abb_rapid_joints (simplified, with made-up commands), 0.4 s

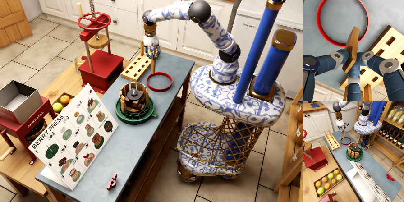R joints -51 36 -57 105 33 63 -19, 480 62 210, -8 -1 -100, 100 0 -8, 4, tips 0 -15 146, 5 4 146, -6 5 145. Torso joints 579. Base. Camera -34 1184 1164, 28 -61 -74, -90 -43 1
MoveAbsJ [-50.9,35.8,-57.1,104.7,32.5,63.2,-19.3], v10, fine, tool0;
g_MoveTo 3.8;
Set_thumb [0.0,-15.1,146.4];
Set_index [5.3,4.2,145.6];
Set_middle [-6.3,4.6,145.4];
Set_torso [578.9];
Set_base [0.0,0.0,0.0];

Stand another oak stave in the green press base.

MoveAbsJ [-69.9,31.7,-58.9,113.3,32.7,58.4,-7.3], v300, fine, tool0;
g_MoveTo 0.0;
Set_thumb [0.0,-6.2,142.1];
Set_index [-3.1,-1.9,139.9];
Set_middle [2.1,-1.4,140.3];
Set_torso [579.9];
Set_base [0.0,-0.1,0.0];
